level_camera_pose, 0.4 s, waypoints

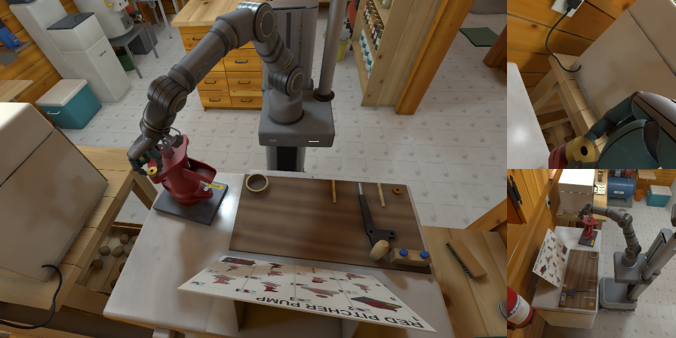R -308 466 392, -3 100 -1, -95 -3 -32, 12, tips 13 23 104, 13 56 105, 5 38 53. Base. Camera 722, -7 78 63, 100 9 0
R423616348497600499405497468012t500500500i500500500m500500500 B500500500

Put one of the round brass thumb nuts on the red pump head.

R423617348498600499405497468022t500491500i500508500m500500502
